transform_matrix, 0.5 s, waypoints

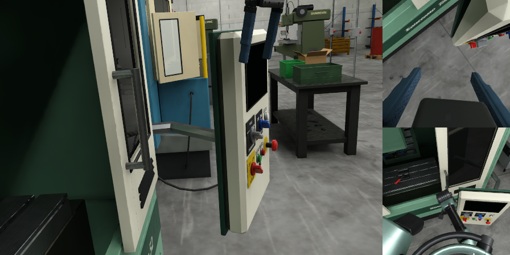R 460 -22 1247, 22 3 -97, 6 -100 -2, 80. Camera 35 562 1302, 72 -64 -28, -68 -73 -8
matrix: 0.973 0.059 0.225 0.460 0.053 -0.998 0.032 -0.022 0.226 -0.019 -0.974 1.247; gripper: 0.080

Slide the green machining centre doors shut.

matrix: 0.747 0.209 0.631 0.544 0.138 -0.977 0.160 0.095 0.650 -0.032 -0.759 1.203
